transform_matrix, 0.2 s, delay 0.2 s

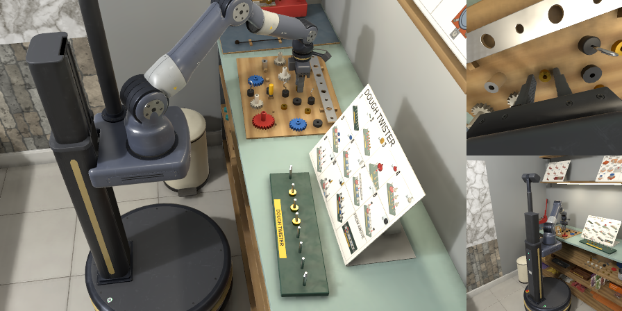R 589 263 27, 0 0 -100, -8 -100 0, 35. Base. Camera 192 -1176 1162, 7 70 -71, 99 -12 -2
matrix: 0.997 -0.079 -0.002 0.589 -0.079 -0.997 0.002 0.263 -0.002 -0.002 -1.000 0.027; gripper: 0.035
base: 0.000 0.000 0.000

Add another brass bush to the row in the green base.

matrix: 0.997 -0.079 -0.001 0.589 -0.079 -0.997 0.003 0.262 -0.001 -0.003 -1.000 0.020; gripper: 0.017
